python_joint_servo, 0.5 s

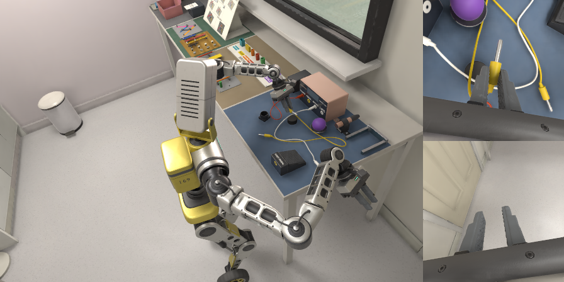R joints 91 57 -79 101 -138 108 91, 523 -418 191, 37 -66 -65, -87 -49 0, 27. L joints 106 52 -109 86 -60 62 -43, 531 215 109, 17 -46 -87, -93 -36 1, 14. Torso joints 422. Base. Camera 15 -810 1153, 6 68 -73, 95 -27 -18
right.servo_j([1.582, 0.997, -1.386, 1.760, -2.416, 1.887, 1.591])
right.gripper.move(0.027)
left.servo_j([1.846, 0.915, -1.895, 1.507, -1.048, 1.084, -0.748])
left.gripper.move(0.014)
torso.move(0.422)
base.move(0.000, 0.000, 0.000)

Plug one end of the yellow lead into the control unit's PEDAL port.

left.servo_j([1.913, 0.916, -1.999, 1.540, -1.190, 0.935, -0.338])
left.gripper.move(0.000)
